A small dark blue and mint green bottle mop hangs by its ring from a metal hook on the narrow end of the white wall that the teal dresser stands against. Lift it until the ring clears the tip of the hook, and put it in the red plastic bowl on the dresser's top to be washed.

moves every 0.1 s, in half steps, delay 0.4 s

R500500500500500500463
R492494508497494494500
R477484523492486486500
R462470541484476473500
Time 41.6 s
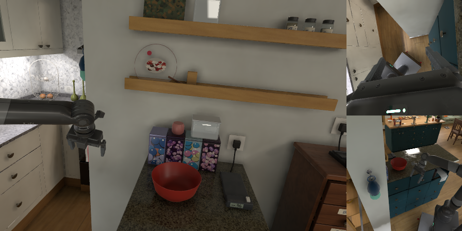C519 R425613444485586549599517500110e340566378

R450460555480468463500
R443456562479462459500
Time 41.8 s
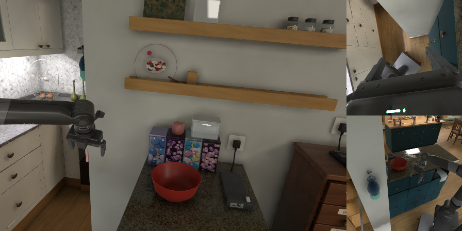C519 R425613444486586548599516500110e340566378

R442454564477462458500
R443450565479462456500
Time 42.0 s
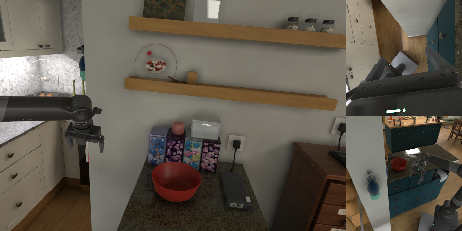C519 R422611447488589544599510507104e339566378

R445450566483464455500
R446450568485464453500
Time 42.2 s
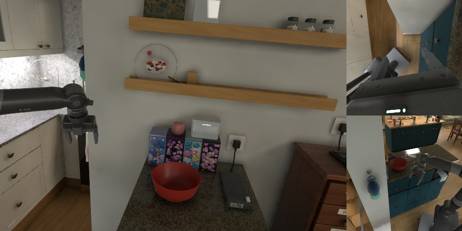C519 R415606456499594534597493523081e336566377

R445448569486466452500
R443450568485468450500
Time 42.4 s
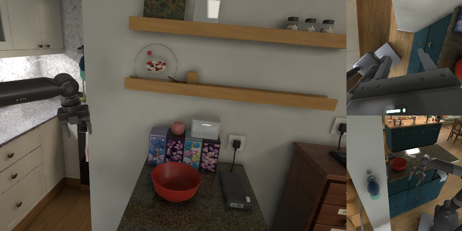C519 R410602461507596528592483534073e335566376

R441452565482472450500
R441456565479474450500
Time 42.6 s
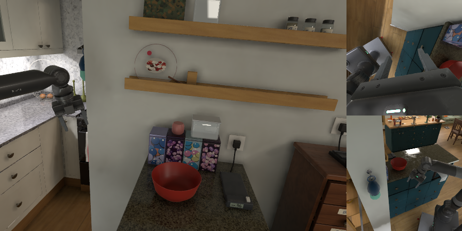C519 R405596468520595523583471548073e334566376

R441460565475472452500
R441460565470472453500
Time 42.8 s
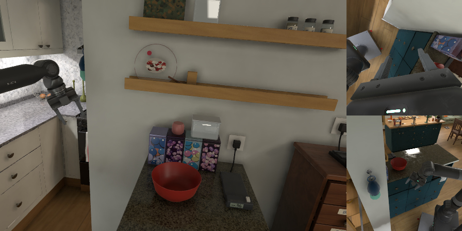C519 R397589477538590521566458562073e335566378

R443460568472472455500
R448460572473472453500
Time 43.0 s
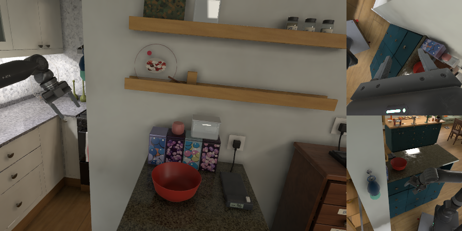C519 R392586483549585519555454569073e335566379

R452458576473472453500
R455456582473472450500
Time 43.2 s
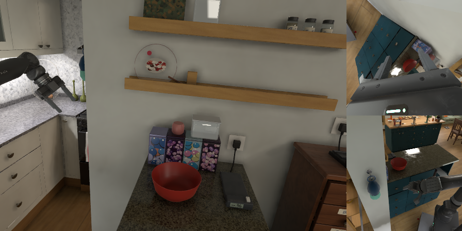C519 R384580492564575515535454582073e341566386

R459456586476474448500
R463454590477478446500
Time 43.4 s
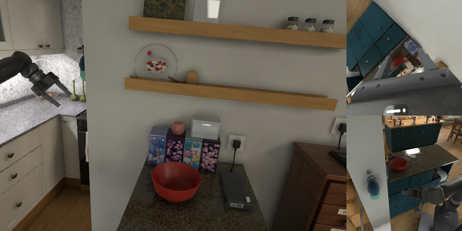C519 R380577497572568515522456587073e344566390

R470452595479482445500
R479452598482488442500
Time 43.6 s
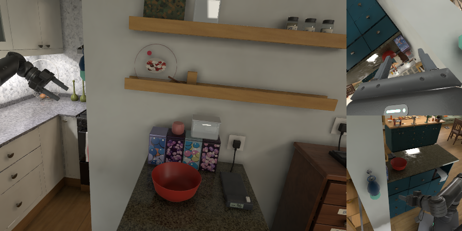C519 R375572506581556517506463593073e349567399

R487452598483494441500
R496458586486500446500
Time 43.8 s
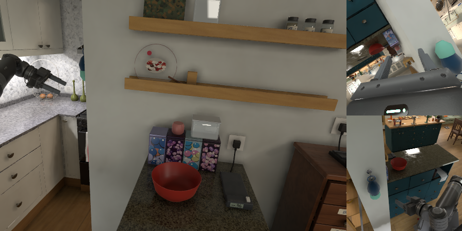C519 R369566518590538522488474596073e351571415

R501468566490504456500
R506480540494504472500
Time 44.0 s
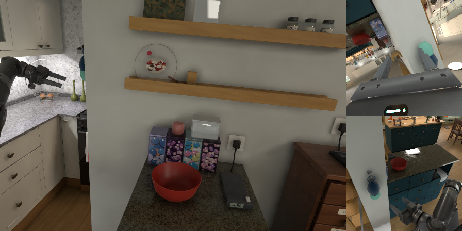C519 R367562525594525524480482596073e351573420

R506492517
hold
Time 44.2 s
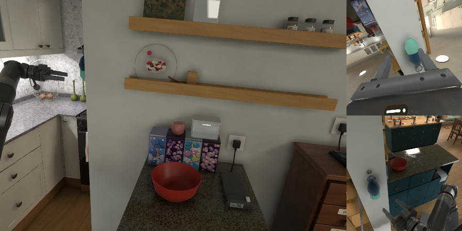C519 R366556538597503524476495597073e348580434

hold
hold
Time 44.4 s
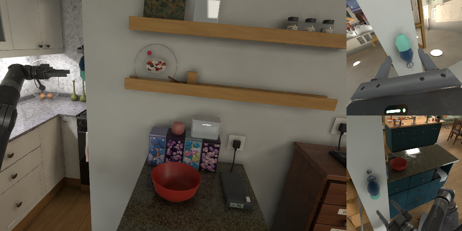C519 R366554542597494523477499597073e347582438

R500500500
R504498501
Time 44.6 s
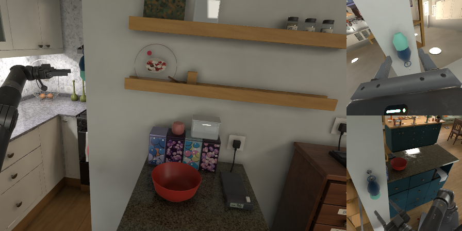C519 R366553543597492522477500597073e346583440

R518494501
R537486500
R554480500501502499500
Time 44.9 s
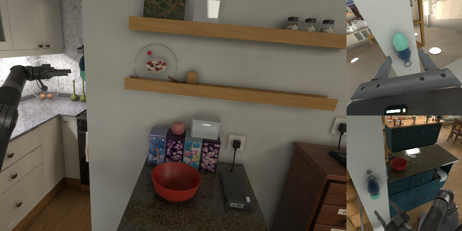C519 R366553543597492522477500597073e346583439

R564478501
R564482507
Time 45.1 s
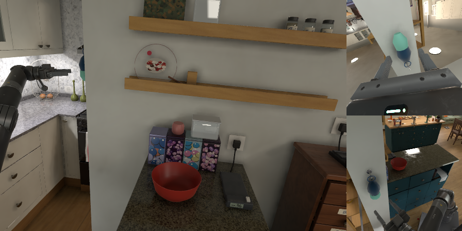C519 R367553543597492522477500597073e346583440

R558488510
R549494510
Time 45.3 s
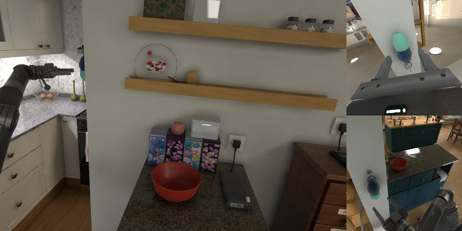C519 R373550543597491522478500598073e349582439

R540496509
R528496506
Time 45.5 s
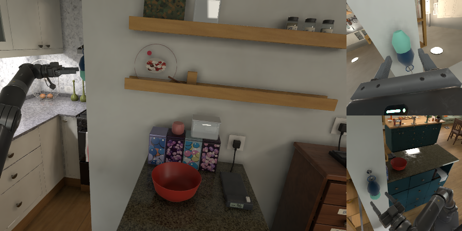C519 R379549543597491521479500598073e350582439

R518498504
R507498501
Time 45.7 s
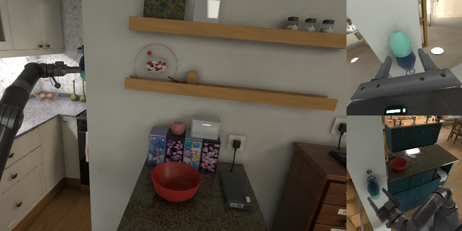C519 R385548544597491521479500598073e352583439

hold
R500500500500500500460
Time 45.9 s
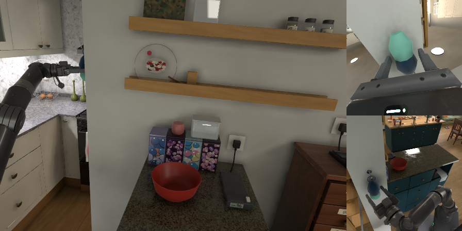C519 R389548545597491521479500598073e353583439

R500500500500500500460
R500500500500500500460
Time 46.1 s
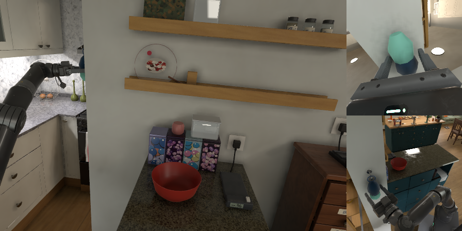C519 R390547545597491521479500598073e354583439

R500500500500500500460
R500498500500500500460
R500498500500500500490
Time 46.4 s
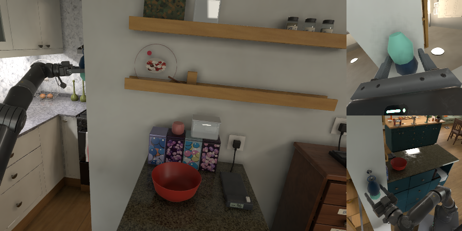C519 R390547545597491521478500598073e354583439

R500500500500500500490
R500500500500500500490
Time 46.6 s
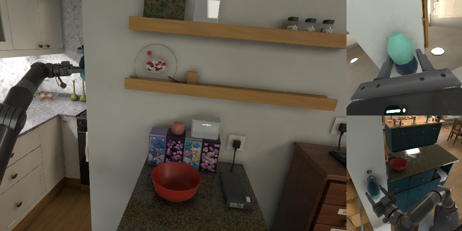C519 R390547545597491521479500598056e354583439

hold
hold
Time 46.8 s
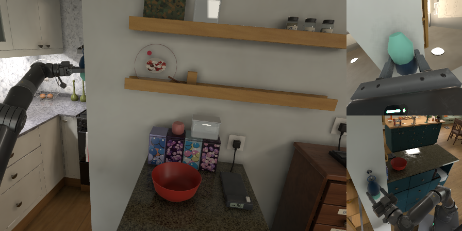C519 R390547546597491521479500598054e354583439

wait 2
R500494500
R497486500
R497480500
R494476500500498500500
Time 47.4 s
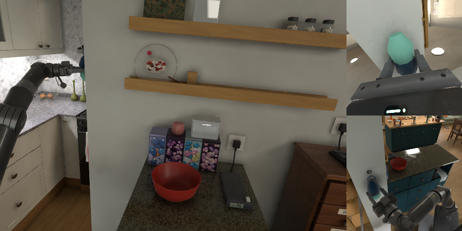C519 R390547546597491521479500598054e354583439

R484480501500496500500
R470484501500494500500
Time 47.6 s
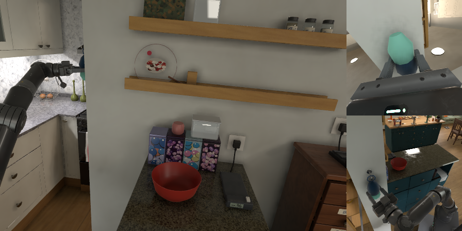C519 R390546546597491521479500598054e353584440

R458492500499492499500
R452496491499490499500e496488482
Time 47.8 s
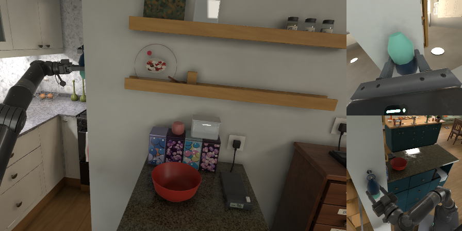C519 R390544546597491522478500598054e353584441

R453504467494494500500
R460508438490498501500
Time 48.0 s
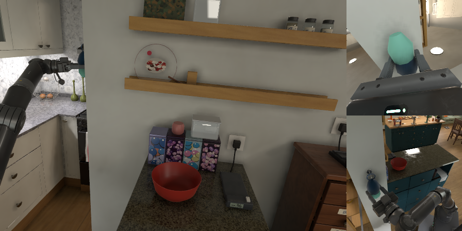C519 R387542546597491524476500597054e351584441

R465514417487500504500
R475520407486502508500
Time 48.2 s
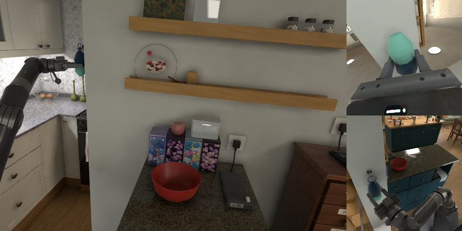C519 R383542546596491527473500596054e351583440

R487524400487504513500
R503528395487506518500
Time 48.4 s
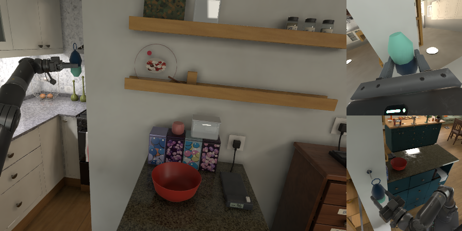C519 R378542542595492529472503596054e351581436

R520532398487506524500
R534536401489506528500
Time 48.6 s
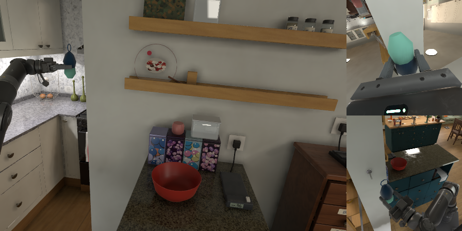C519 R374544532596494529471507596054e351576426

R547536408490508530500
R555536414491508531500
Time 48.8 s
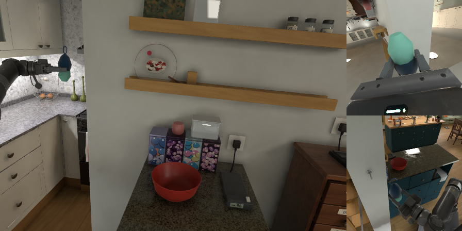C519 R374547521596500528472510596054e350571415

R565538421494506531500
R571536424496506533500
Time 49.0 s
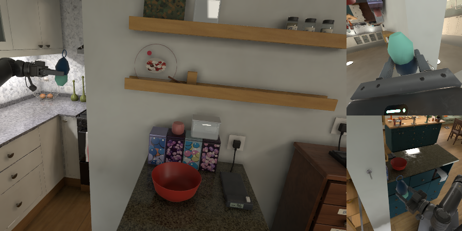C519 R377552508596513525474512596054e346567398

R578536431496506533500
R581536436496506533500
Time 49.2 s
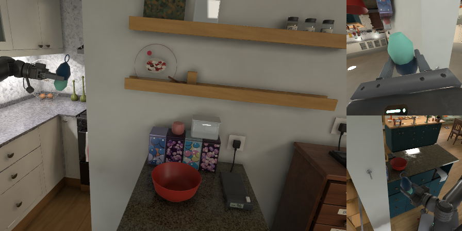C519 R382555500595521522475512596054e344566393

R582536441497504531500
R584534445499504530500
